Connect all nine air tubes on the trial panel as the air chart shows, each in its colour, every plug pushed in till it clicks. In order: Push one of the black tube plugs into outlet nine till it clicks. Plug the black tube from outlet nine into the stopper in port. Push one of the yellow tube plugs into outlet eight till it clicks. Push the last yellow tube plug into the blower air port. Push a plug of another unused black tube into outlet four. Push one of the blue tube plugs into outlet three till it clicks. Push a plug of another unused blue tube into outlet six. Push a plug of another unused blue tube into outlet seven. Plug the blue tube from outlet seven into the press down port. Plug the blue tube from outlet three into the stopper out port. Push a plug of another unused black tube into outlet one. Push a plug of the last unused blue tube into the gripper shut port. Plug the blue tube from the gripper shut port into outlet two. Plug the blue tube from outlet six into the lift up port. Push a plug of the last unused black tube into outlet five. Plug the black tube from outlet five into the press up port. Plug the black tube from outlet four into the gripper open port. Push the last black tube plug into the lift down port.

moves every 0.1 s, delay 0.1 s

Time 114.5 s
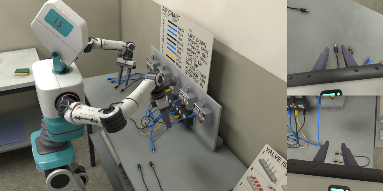C531 R533732572527596508527500404045e476676503 L466773739481592466413500549046e411696733

L500520502
L500523501
L500519501501500500500
L500513500
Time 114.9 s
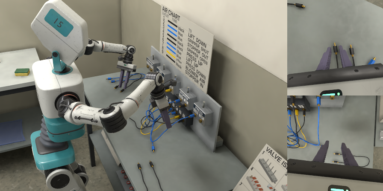C531 R533732572527596508527500404045e476676503 L466781740481592466413500549023e413701732

hold
hold
hold
L500500500500500500478
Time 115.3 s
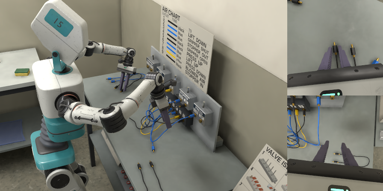C531 R533732572527596508527500404045e476676503 L466784740481592466413500550023e413702732

hold
hold
hold
hold
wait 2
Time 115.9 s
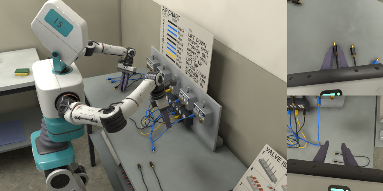C531 R533732572527596508527500404045e476676503 L466784740480592466413500550015e413702732

hold
L500491500
L500480500500499500500
L503470497500490500500
L507465493500480500500
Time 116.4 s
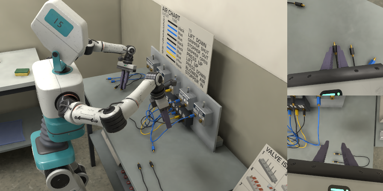C531 R533732572527596508527500404045e476676503 L466779739481592466412500547015e412700732

L511468487499473500500
L515476483499469500500e480483507
L518483480500467500500
L519488480500466500500
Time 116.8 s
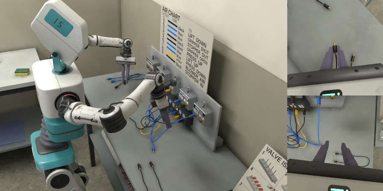C531 R533732572527596508527500404045e476676503 L472766734497592462400500507015e404693735

L519492480499465499500
L519495480499465499500
L518497480499465500500
R500500500 L518498481500465500500
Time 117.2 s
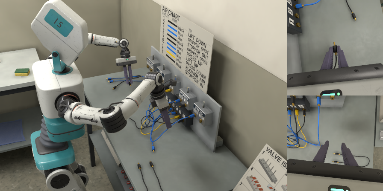C531 R533732572527596508527500404045e476676503 L480763725517592465410500456015e396689738

L518499481500465500500e493486499
L518499481500465500500e499484497
L519500481500465500500e505490496
L519501481500465500500e511494495
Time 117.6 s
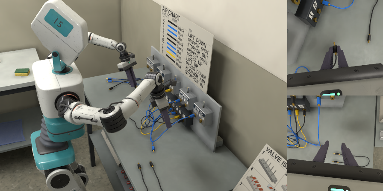C531 R533732573527596508527500404045e476676503 L489762717532592479445500417015e394684737

L520501481499465499500e517492492
L521500480499465499500e525487487
L523502480500465500500e533489482
L525504481500466500500e538495479
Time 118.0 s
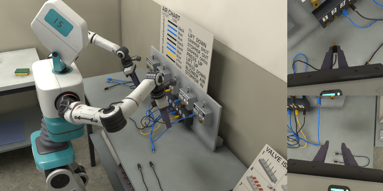C531 R533732573527596508527500404045e476676503 L498763708539592498494500400015e401679734

L527509486500469500500
L528512492500473499500
L528513501500482499500
L527512508500491500500
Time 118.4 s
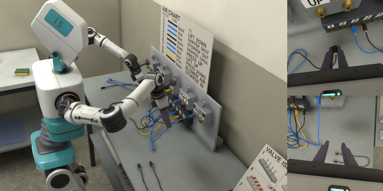C531 R533732572527596508527500404045e476676503 L510767703536592514536500407015e419679724

L521507508
L514503506
L507500503500500499500
hold
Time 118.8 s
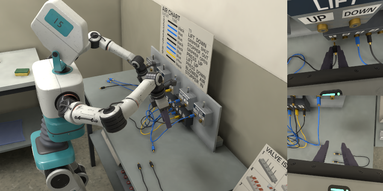C531 R533732573527596508527500404045e476676503 L518770707535592516540501409015e427683719

hold
hold
L500499501
L501499502500499499500
L503499502
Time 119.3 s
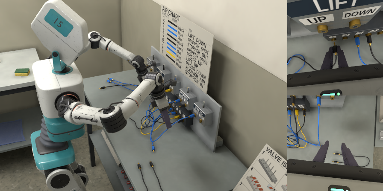C531 R533732572527596508527500404045e476676503 L518770707536592516540500409015e427683719

L505500502
L508500502
L509500503
L510500504
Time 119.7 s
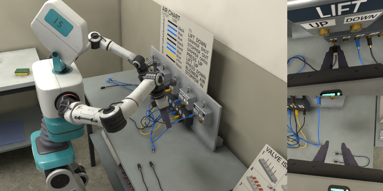C531 R533732572527596508527500404045e476676503 L520770708536592516541500409015e428684718

L510500505
L510500505
R501501500500500501500 L511501505
hold
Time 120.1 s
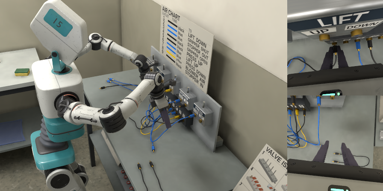C531 R533732572527596508527500404045e476676503 L522770708535592516541500409015e429685717

L506500503
R502501501 L502500502
L498500500
L497500499
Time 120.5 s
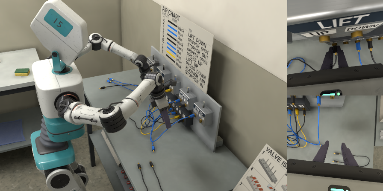C531 R533732572526596508527500404045e476676503 L522770709535592516541500409015e429685717

hold
hold
L500499500500500500500
hold
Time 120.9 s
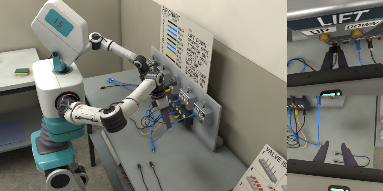C531 R533732572526596508527500404045e476676504 L522770709537591517541500409015e429685718

hold
hold
L500500500
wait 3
L500500500500500500511
L499500500
L499500500500500501500
L498500500
hold
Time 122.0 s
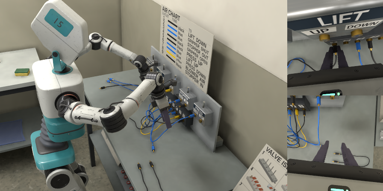C531 R533732572526596508527500404045e476676504 L522770709537592516541500409015e429685718

hold
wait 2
L501500500
hold
L500500500
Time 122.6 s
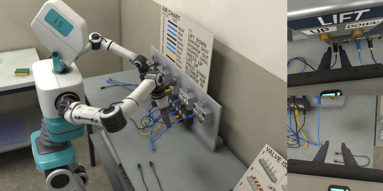C531 R533732572526596508527500404045e476676504 L522770709536592517541500409026e429685718

L497495500
L493486498
L483479505500496500500
L470477517500492500500
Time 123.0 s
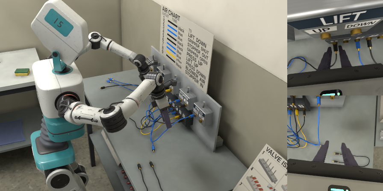C531 R533732572526596508527500404045e476676504 L520767708536592517541500409026e427683718

L462482527500486499500
L461490532500479499500
L464497534501475500500
L467501534501473500503e483501511
